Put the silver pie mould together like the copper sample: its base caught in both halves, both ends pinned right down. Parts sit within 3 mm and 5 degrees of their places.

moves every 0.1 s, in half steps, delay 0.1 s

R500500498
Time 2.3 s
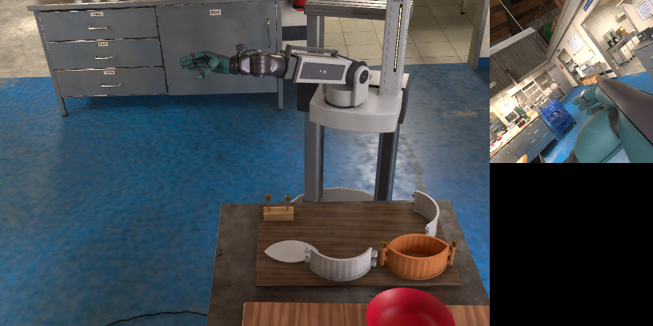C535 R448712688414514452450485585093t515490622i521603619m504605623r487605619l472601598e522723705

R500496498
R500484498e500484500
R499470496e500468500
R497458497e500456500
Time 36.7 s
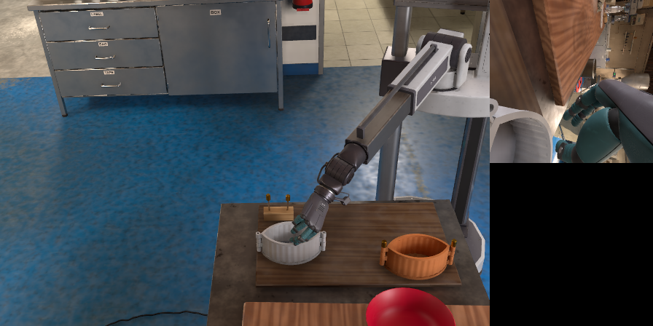C535 R526792567427569503496499400031t515524622i524571623m506571623r492532578l482532569e576752613

R500500498
hold
Rt500499500i500502500m500499500
Rt500492502i499510500m499492497
Rt500480502i496521498m499483490
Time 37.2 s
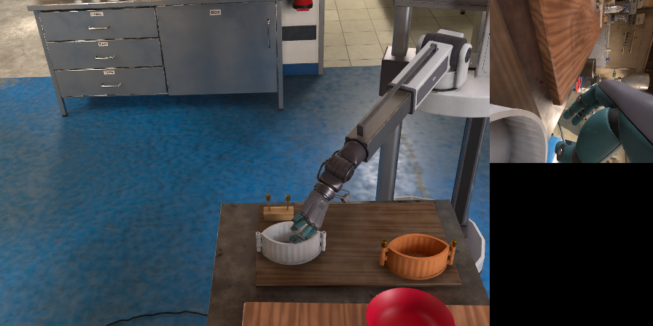C535 R526791567427569503496500400035t515522622i523574623m506569622r492532578l482532570e576752613

Rt501472500i496527496m499471473
Rt501475498i495522495m500475472
Ri495512497m501486481
Rm501494491
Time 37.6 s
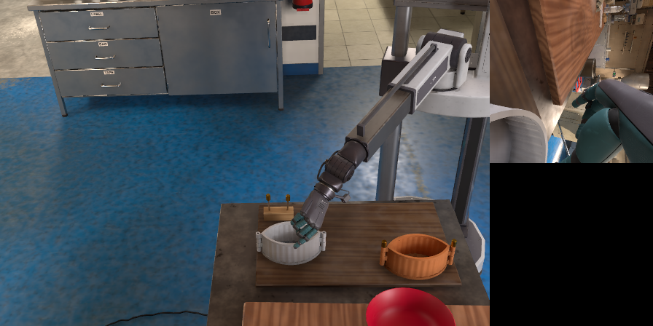C535 R526791567427569503496500400061t515494623i518601619m505540595r492532578l482532570e576752613

Rm501498494
hold
R500500510t500504500i500497501
R498500529t500508500i500494502
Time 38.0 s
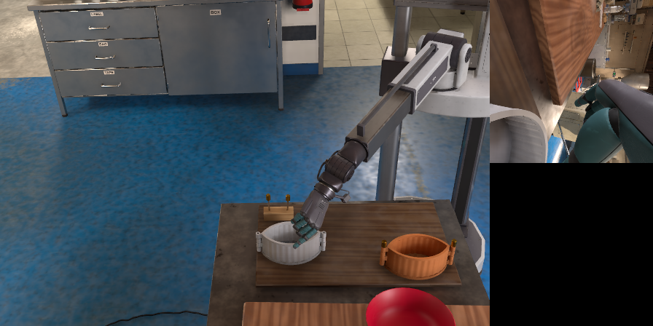C535 R526791567427569503496500400064t515491622i516603619m506537588r492532578l482532570e576752613

R497500554500498498500t500511500i500491502
R500498574t499511500i499490502
R498498586500498498500t499511500i499491502
R498500593502498498500t500511500i500496501
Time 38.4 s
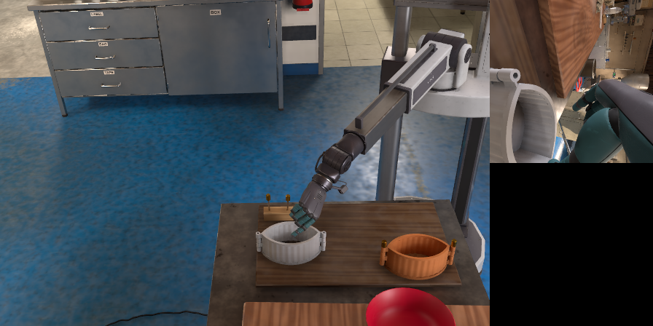C535 R526791582428569501497499400044t515505622i515591622m507537587r492532578l482532570e576752628

R497502597502498498500t500509500i500495501
R498502595502498498500t500507500i500493501
R498500595502498498500i500490501
R497502597502498498500t500504500i500489500
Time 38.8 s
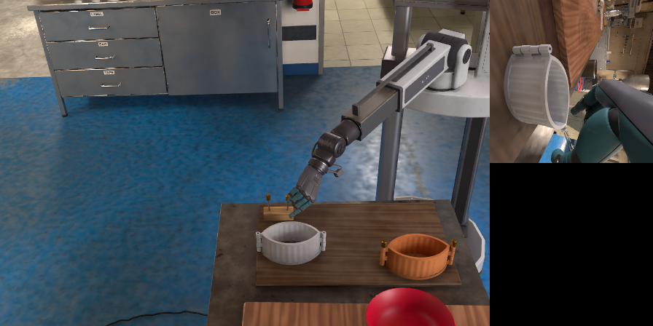C535 R525791600429570500499500400031t515514622i515585623m507537587r492532578l482532570e576751643

R497504589502498498500t500504500i500490500
R498504576502498498500t500505500i500491500
R499506560t500506500i500495500
R497508544t500506500i500496500
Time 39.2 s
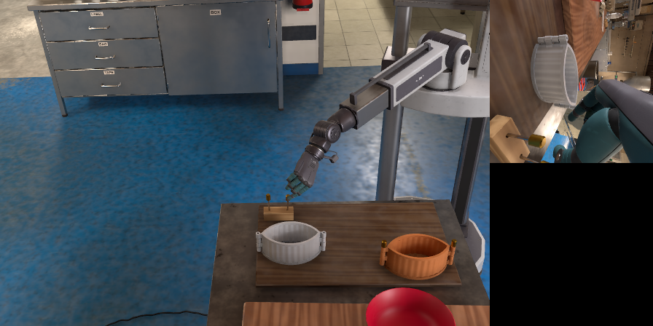C535 R525792620430571499501500400019t515521622i515572623m507537587r492532578l482532570e577751663

R497508525t500499500i500497500
R498504511t501503499i501492499m500499498r500499499l501500500
Rt500503500i500499500m500500499r499500500l500500501
hold
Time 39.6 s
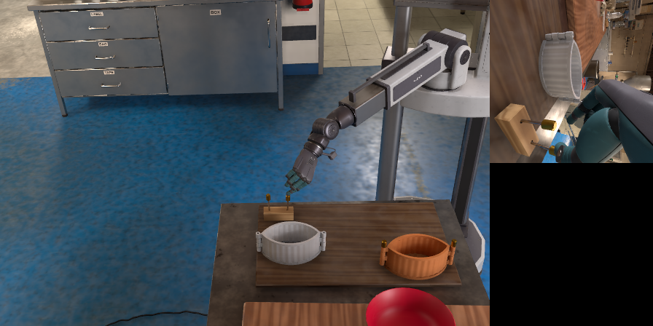C535 R525793623430571499501500400013t515523622i516566623m507536586r492531578l482532570e577752667

Rl500500501
R500500498500498500500
R500502498t500501500
R502512500i500499500
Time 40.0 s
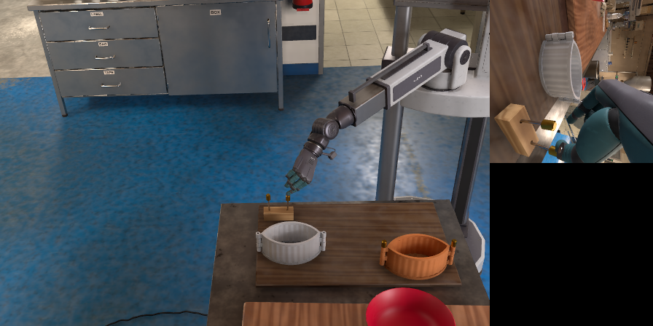C535 R525793623430571499502500400012t515526622i515569623m507537586r491532578l481532571e576752667

R502522500t500501500
R500526500
R500528500
R500524500
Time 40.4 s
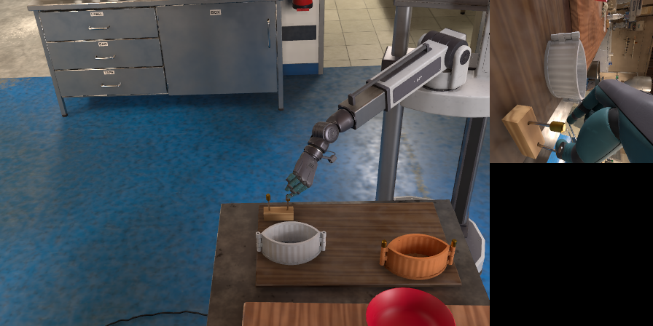C535 R525799623430571499502500400011t515527622i515568623m507537586r491532578l481532571e577756667

R500518498
R500510498
hold
hold
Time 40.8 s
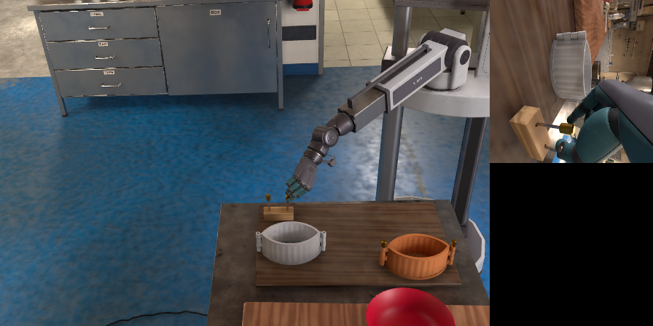C535 R525801623430571499502500400010t515527622i515568623m507537586r491532578l481532571e577758667

Rt500502500i500497500
Rt500505500i501494499
Rt500505500
Rt500505500
Rt500505500i500502500
Rt499505500i499503501
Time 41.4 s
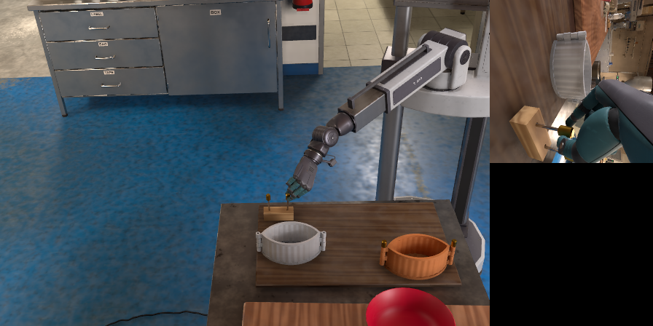C535 R525801623430571499502500400002t515532622i516562622m507537586r491532578l481532571e577758667

Rt499505500
Rt500505500
Rt500505500i500497500
Rt500501500i500499500
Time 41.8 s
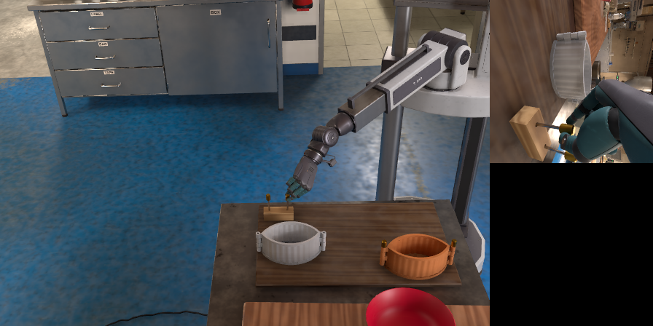C535 R525801623430571499502500400000t515537622i515565623m507537586r491532578l481532571e577758667

Rt501505497i501494499m500499499r501499499l501500499
Rt502511495i502489498m500498496r501499496l502500497
Rt502516493i502485496l502499496
Rt502515494m500498496r500499496l502499496
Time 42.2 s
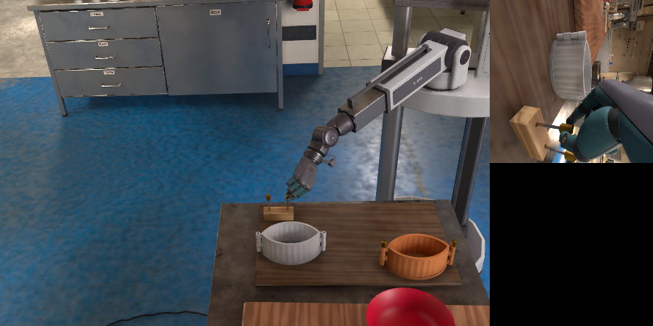C535 R525801623430571499502500400000t515539622i516564622m507536584r492531576l482532568e577758667

Ri502485496m500498496r500499496l502499496
Rm500498496r500499496l501499496
Ri502486497m500499496r500499496l501499496
Rt501516494m500499496r500499496l501499496
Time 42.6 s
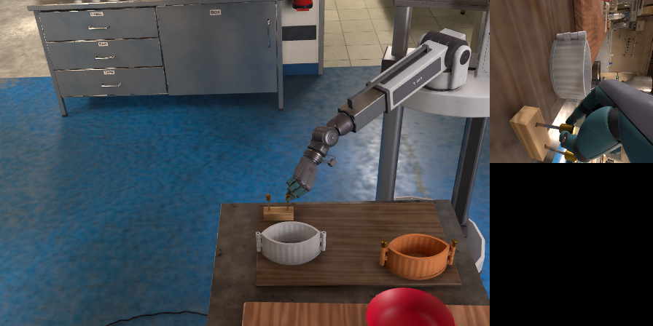C535 R525801623430571499502500400000t515539622i516563622m506534580r492530571l483530562e576758667

R500494498m500499496r500499496l501500497
R502484498m500499496r500499496
R502472498t502517493m500499496r500499496l500501499
R502462498i502488497m500499496r500500496l500501499
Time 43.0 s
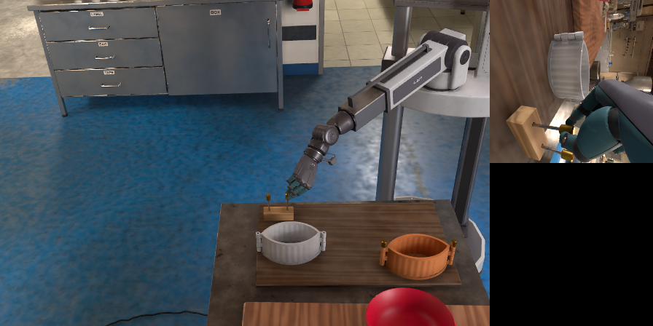C535 R525798623430571499502500400000t514538622i516562622m506533575r492528568l484530559e577756667

R502452498t503517493m501499496l500501499
R502450498
R500468498m500500497r500500497l500500499
hold
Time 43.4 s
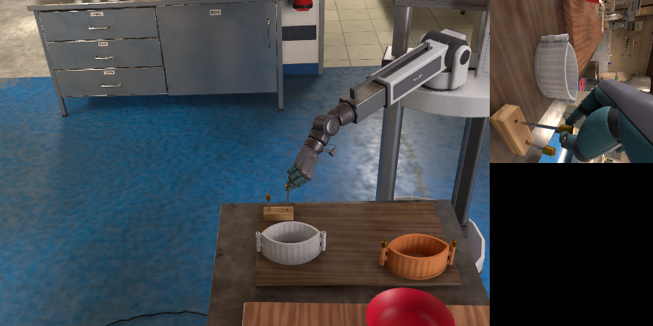C535 R526789623430571499502500400000t515538622i516562622m507532571r492529565l483531557e577748667

hold
R500500498
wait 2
R503480493
R507460486
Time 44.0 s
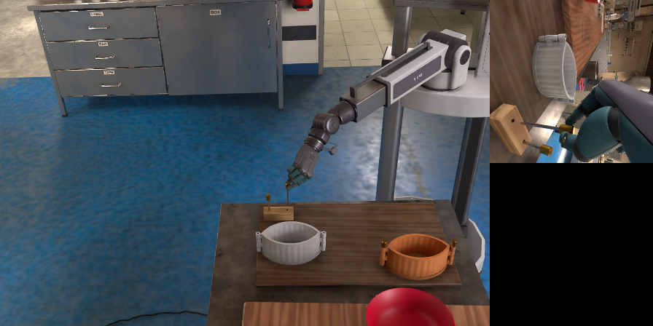C535 R526788623430571499502500400000t515538622i516562622m507532570r492528564l483531556e577748667

R518450468500496498500
R528454449498492498500
R538462430498490498500
R544478419498488498500
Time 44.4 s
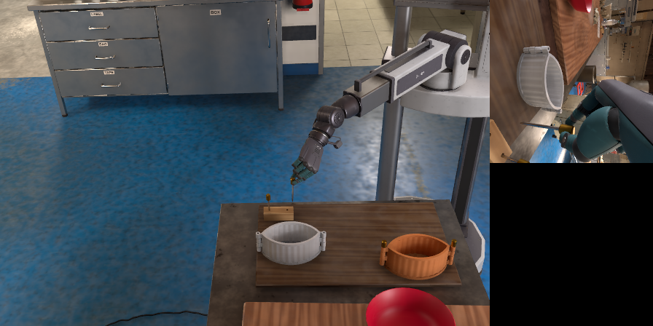C535 R530778615430572496506499400000t515538622i516562622m507532570r492528564l483531556e579740662

R547490414498488498500
R549496414498488498500
R547500416498486498500
R547502416498486498500
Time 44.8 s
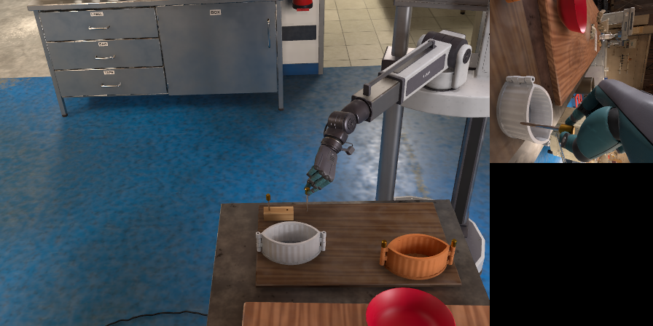C535 R542776594432572488515498401000t515538622i516562622m507532570r492528564l483531556e586738646

R541506426495488497500t504517493
R532508442497492497500
R522510458498494498500
R514510472
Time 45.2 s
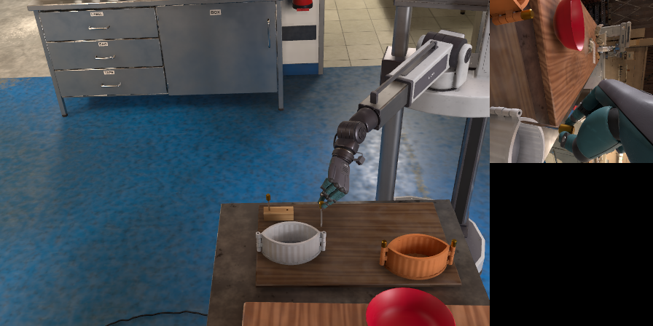C535 R549778581434573483522496402000t515538622i516562622m507532570r492528564l483531556e589739636

R508508488
R501502496500498500500
hold
hold
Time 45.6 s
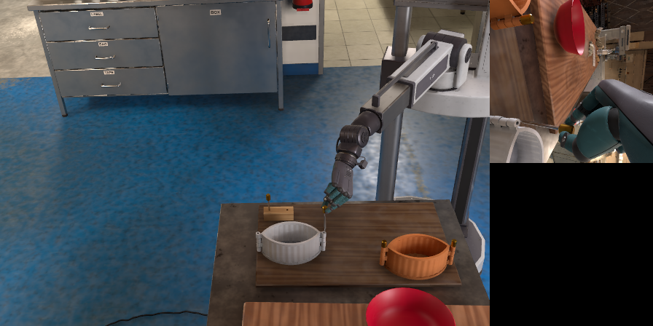C535 R550778579434573482523496403000t516538622i516562622m507532570r492528564l483531556e589740635

R498502500500500502500
R498506500503500505500
R500508500
R500510498
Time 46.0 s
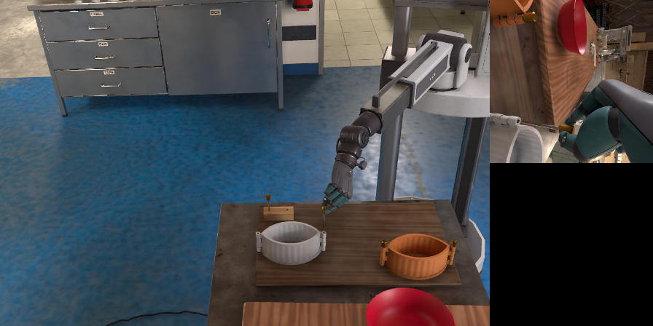C535 R550779580432572482523498403000t516538622i516562622m507532570r492528564l483531556e590741635

R500512498
R500512500
R500508500
hold
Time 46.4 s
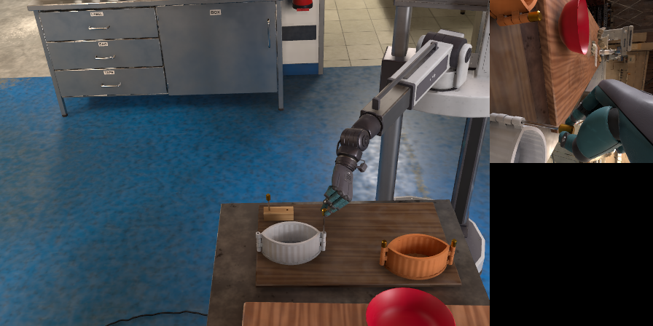C535 R550782580432572482523498403000t516538622i516562622m507532570r492528564l483531556e590743635

hold
hold
R498508500
R498516500502500500500
R498522500
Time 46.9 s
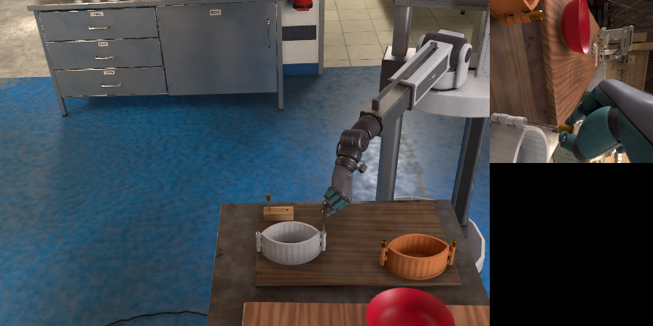C535 R550783580433572483523498403000t516538622i516562622m507532570r492528564l483531556e590744634

R500524498
R500528498
R500532500
R500536500
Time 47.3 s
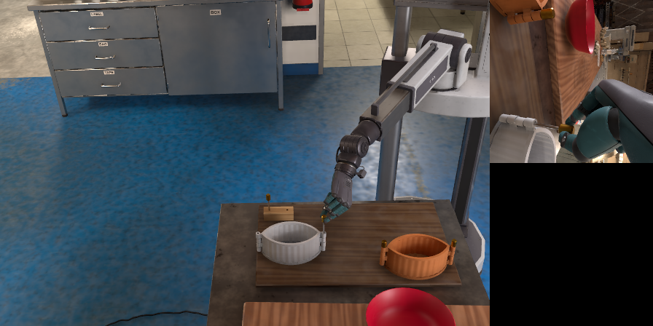C535 R550789580433572483523499403000t516538622i516562622m507532570r492528564l483531556e590749634

R500534500
R500534500
R500532500
R500524498
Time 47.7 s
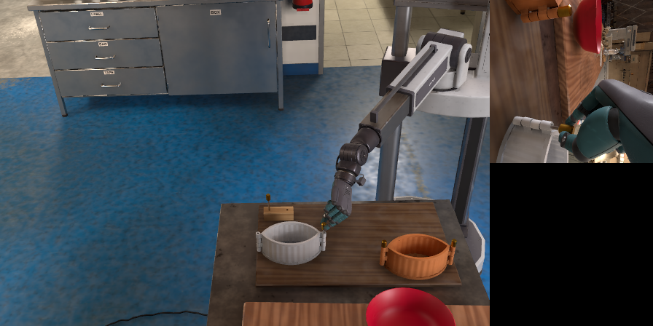C535 R550797580433572483523499403000t516538622i516562622m507532570r492528564l483531556e590755634

R500516500
R500508500
hold
hold
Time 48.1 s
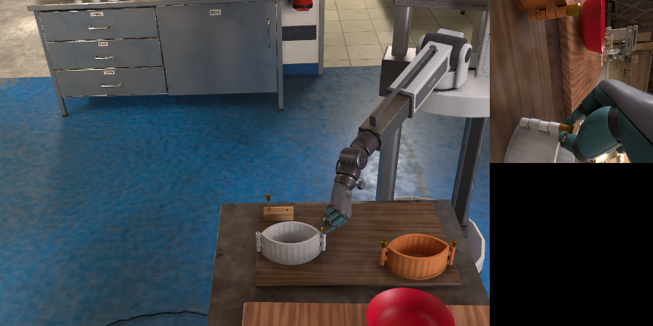C535 R550799580433572483523499403000t516538622i516562622m507532570r492528564l483531556e590757634

Rt501509497i500494499
Rt500499500i501500500r500500499
Ri500501500r500500501
Rr499500500
Rt500500499i499501500r500500499
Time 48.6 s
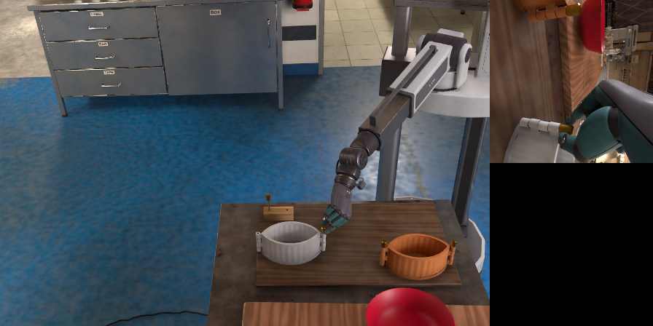C535 R550799580433572483523499403000t515536623i516563622m507532570r492528565l483531556e590757634

Rt500499500r500500499
Rt500495500i499505501m500500501r500500501l500500501
Rt500490500i499509501m500500503r499501505l500500505
Ri500507500m500502511r499501505l500499507
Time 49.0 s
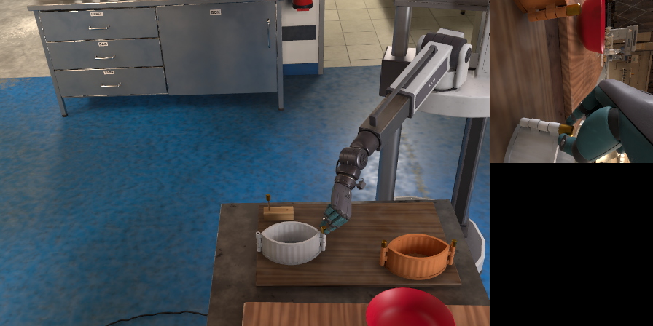C535 R550799580433572483523499403001t515533622i515566623m507532571r492528565l483531557e590757634

Ri500502500m500501508r499503507l500501507
Ri500499500m500500508r500502507l500501505
Ri500498500m500501505r500501507
R498490500m500501504l500501502
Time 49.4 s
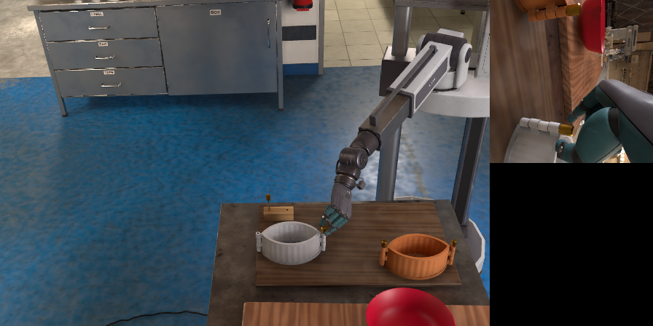C535 R550799580433572483523499403011t515526622i515570623m507533582r492531575l482531565e590757634

R495470503m500501503l500501506
R483456518m499501503
R467452536500502502500m499501502
R450460554m500502501
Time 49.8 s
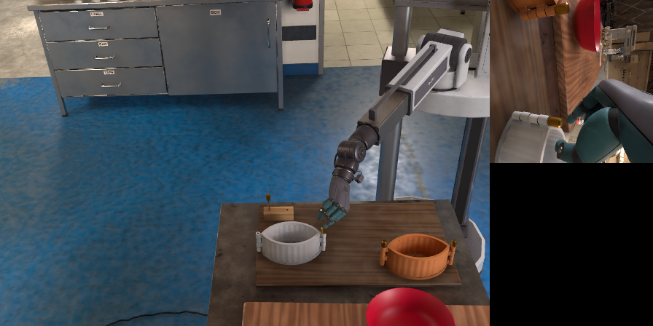C535 R546791584432572483522499403011t515526622i515569623m506535586r492531578l482532570e587750638

R438478565500502502500m500502501
R432492572m500501501
R432498574500502502500
R432500574
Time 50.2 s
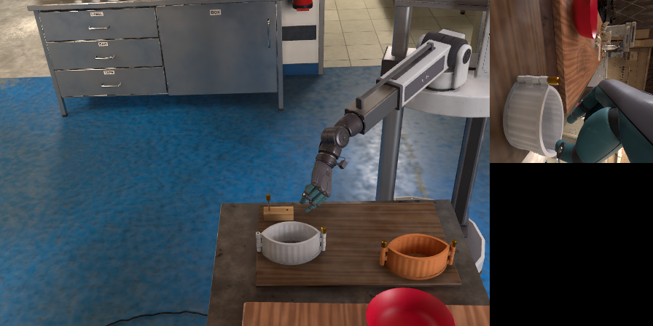C535 R534788597431571484522499402012t515526622i515569623m506536587r492531578l482532570e579748647

R432502574500502502500
R432504574500504502500
R434506572
R437512567502502502500
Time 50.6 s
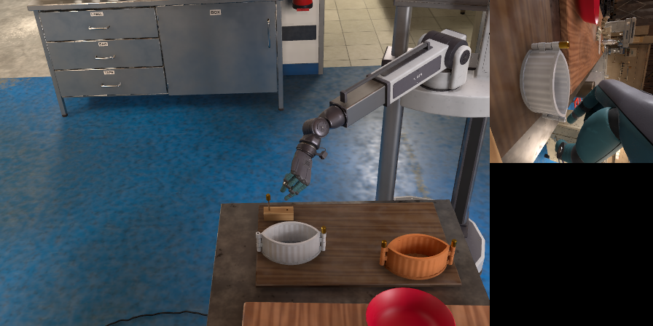C535 R520788613430570485520499402012t515526622i515569623m506536587r492531578l482532570e568748660

R445516559502502502500
R460520543
R475524528500502502500
R488522513
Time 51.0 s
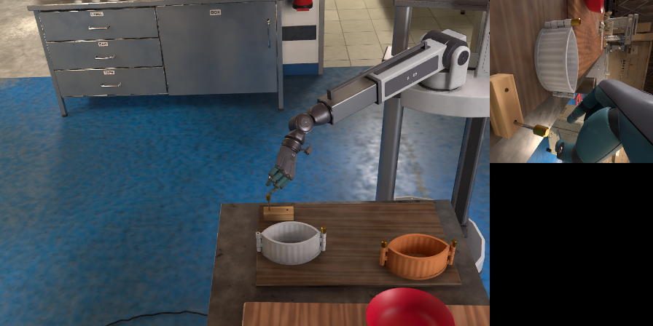C535 R510791624430570486520500402012t515526622i515569623m506536587r492531578l482532570e559751670

R495512505
hold
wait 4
R502498498
hold
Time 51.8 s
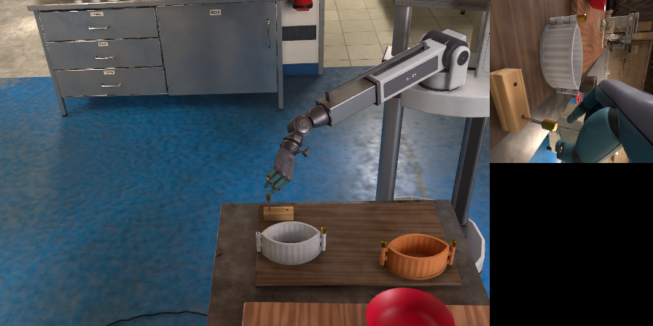C535 R509794625429569486519500402012t515526622i515569623m506536587r492531578l482532570e558753672

R500500498
hold
hold
R500510500t500503499i500499500
R500522500t500507498i500494499m500499498r500500498l500500499
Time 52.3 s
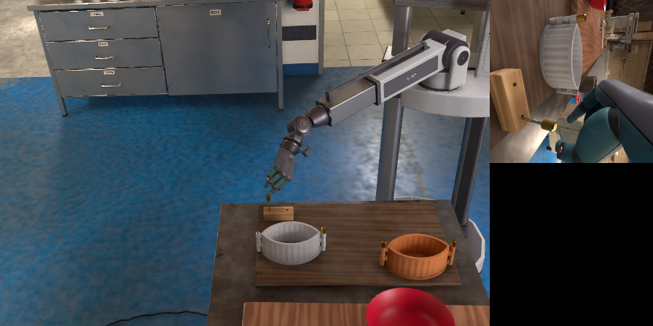C535 R509794625429569486519500402011t515526622i515569623m506536587r492531578l482532570e558754672

R500528500t500502500i500499500m500501500r500500499l500501501
R500528500t500498501m500500501
R500524500t500497501m500500501
R500518500
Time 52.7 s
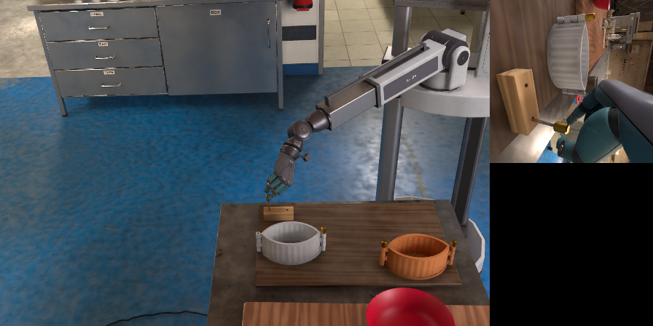C535 R509799625429569486519500402009t515528622i515567623m506536587r492531578l482532570e557758672

hold
hold
hold
Rt500504500i500496500
Rt500506500i500495499
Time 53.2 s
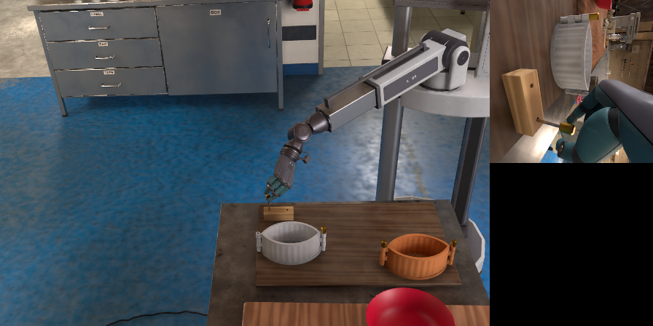C535 R509801626429569486519500402009t515527622i515568623m506536587r492531578l482532570e557760672

hold
Rt500505500
Rt500504500i500501500
Rt500504500i500502501
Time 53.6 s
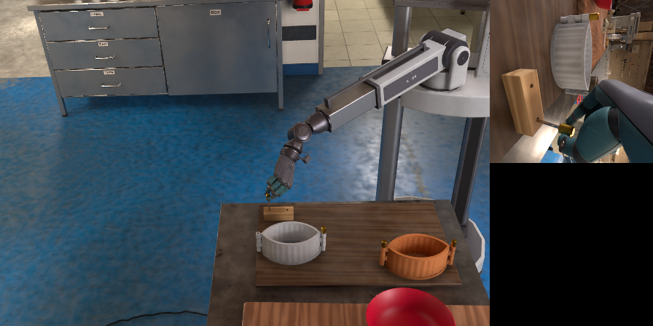C535 R509801626429569486519500402000t515535622i516564622m506536587r492531578l482532570e557760672

Rt500504500
Rt500505500
Rt500505500i500497500
Rt500501500i500498500
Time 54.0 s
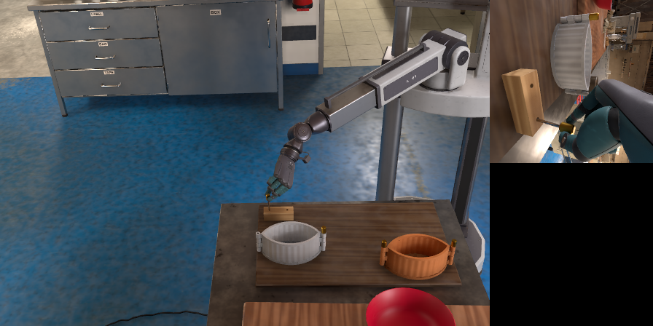C535 R509801626429569486519500402000t515538623i516566623m506536587r492531578l482532570e557760672

Rt500505497i500494499m500500499l501500500
Rt501511495i501489498m500498496r500499496l501499497
Rt502516493i503485497m500498496l501499496
Ri502486497m500498496r500499496l502499496
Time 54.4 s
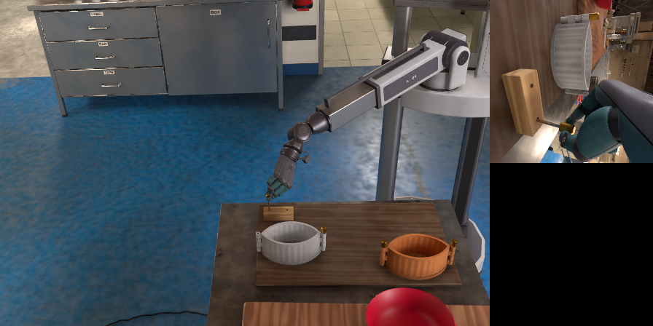C535 R509801626429569486519500402000t515539622i516563622m506535585r492530576l482532568e557760672

Rt501516493i502486496m500498496r500499496l502500496
Rm500498496r500499496l501500496
Rm501498496r500499496l501499496
Rt501515494m501499496r500499496l500499496
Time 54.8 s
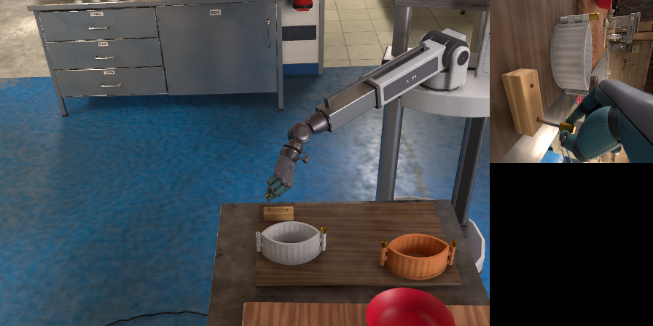C535 R509801626429569486519500402000t516539621i516564622m506534581r492529571l483531562e557760672

Rm500499496r500499496l501500496
R500496498m500499496r500499496
R500490498m500499496r500499496l500500498
R500478500m500499496r500500496l500500498
R498466500m500499496
